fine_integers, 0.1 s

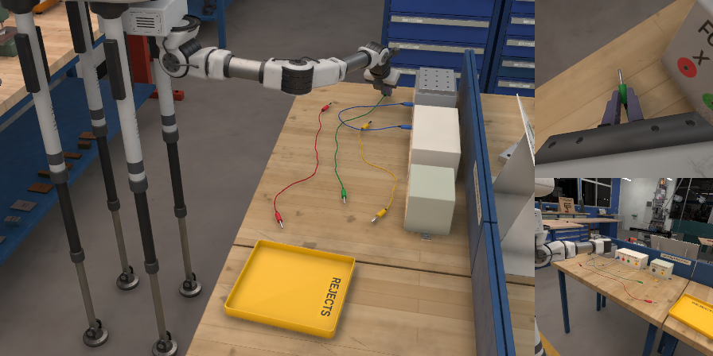R 852 359 32, 20 53 -82, 93 -36 0, 12. Base. Camera 845 -1646 971, -17 82 -55, 98 20 -1
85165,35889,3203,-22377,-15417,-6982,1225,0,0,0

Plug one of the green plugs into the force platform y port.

85058,35175,5016,-24207,-13205,-7552,26,-5,-2,-1
